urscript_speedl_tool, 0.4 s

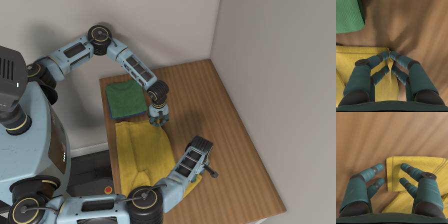R 117 1005 404, 0 100 0, -69 0 -72, 34, tips 18 -25 131, 19 25 131, -19 25 131, -19 -25 131. L -36 1012 659, 0 100 0, 97 0 25, 0, tips 19 2 132, 19 -13 131, -19 -12 131, -19 4 132. Base. Camera 1033, 0 82 57, 100 -1 0

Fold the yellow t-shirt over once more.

speedl(in_tool([-0.001, 0.000, 0.024, 0.00, 0.00, 0.00]), a=5) # right
rq_move(176) # right
set_thumb([0.000, 0.000, 0.000]) # right
set_index([0.000, 0.000, 0.000]) # right
set_middle([0.000, 0.000, 0.000]) # right
set_ring([0.000, 0.000, 0.000]) # right
speedl(in_tool([0.000, 0.000, 0.000, 0.00, 0.00, 0.00]), a=5) # left
rq_move(255) # left
set_thumb([0.000, 0.000, 0.000]) # left
set_index([0.000, 0.000, 0.000]) # left
set_middle([0.000, 0.000, 0.000]) # left
set_ring([0.000, 0.000, 0.000]) # left
set_base([0.000, 0.000, 0.000])
